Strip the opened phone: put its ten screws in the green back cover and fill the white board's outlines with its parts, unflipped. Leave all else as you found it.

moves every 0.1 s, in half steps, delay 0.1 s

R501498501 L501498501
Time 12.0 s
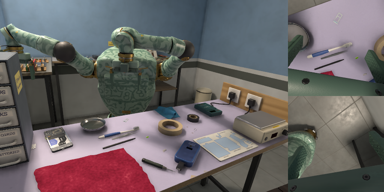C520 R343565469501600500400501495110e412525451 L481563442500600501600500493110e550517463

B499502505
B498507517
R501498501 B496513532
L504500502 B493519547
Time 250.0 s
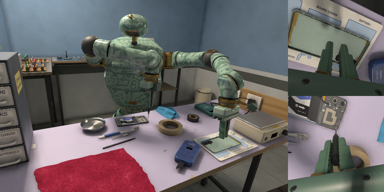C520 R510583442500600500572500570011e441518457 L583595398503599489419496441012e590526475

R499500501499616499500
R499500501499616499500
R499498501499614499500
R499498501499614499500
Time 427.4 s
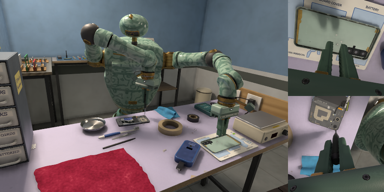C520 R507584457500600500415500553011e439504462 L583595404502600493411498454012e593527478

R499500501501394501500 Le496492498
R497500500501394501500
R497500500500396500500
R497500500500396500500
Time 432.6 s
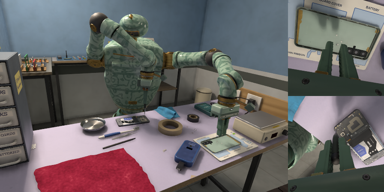C520 R506584457500600500487500401011e447491473 L583595404502600493411498454012e593526478

R499502501500484500500
R499504501500464500500
R499504501500444500500
R500504500501426501500
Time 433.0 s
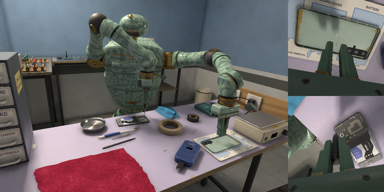C520 R506584457500600500505500400011e446492472 L583595404502600493411498454012e593526478

R501504501501410501500
R501504501501398501500
R501504501501392501500
R501504501503392500500
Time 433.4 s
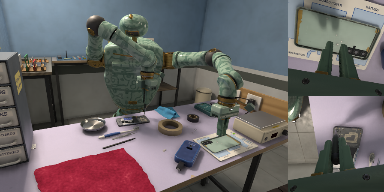C520 R506584457500600500568500427011e444495469 L583595404502600493411498454012e593526478

R501504501503392500500
R501502501503392500500
R501502501503390500500
R501502501501390499500
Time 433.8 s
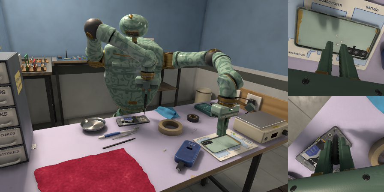C520 R506584457499600500600501499011e442498466 L583595404502600493411498454012e593526478

R503502503501392499500
R503502503500392500500
R503502503501390501500e497508494
R501502501503390500500
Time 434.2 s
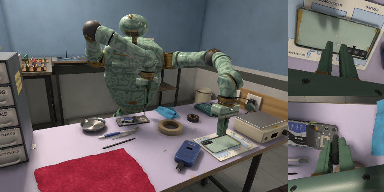C520 R507584457500600499569501572011e441501464 L583595404502600493411498454012e593526478

R500502503503392500500
R500502503501392499500
R500502503501392501500
R500502503501390501500
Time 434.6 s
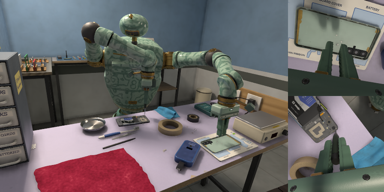C520 R507584457500600500495500600011e440502463 L583595404502600493411498454012e593525478

R500502503501390501500
R500502503503392500500
R500502503503392500500
R498502504501392501500
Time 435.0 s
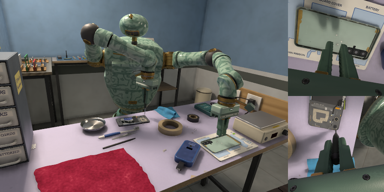C520 R507584457500600500424500564011e439504462 L583595404502600493411498454012e593525478

R497502503501390501500
R499502501503390500500e496502498
R499502501503392500500
R499502501501392501500
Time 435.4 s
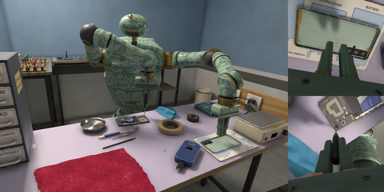C520 R506584457501600500401500488011e438505462 L583595404502600493411498454012e593526478

R499502501500390503500
R499502501501398501500
R499502501501436501500
R499502501500476500500
